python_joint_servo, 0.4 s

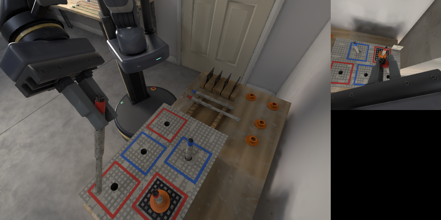R joints 32 40 54 37 59 86, 673 -250 416, 68 18 -71, 61 -69 40, 14. Torso joints 473. Base. Camera 849 -227 609, -56 27 -79, 50 86 -6
arm.servo_j([0.561, 0.698, 0.935, 0.643, 1.021, 1.503])
arm.gripper.move(0.014)
torso.move(0.473)
base.move(0.000, 0.000, 0.000)

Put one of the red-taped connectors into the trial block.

arm.servo_j([0.680, 0.942, 0.503, 0.765, 1.307, 1.963])
arm.gripper.move(0.000)
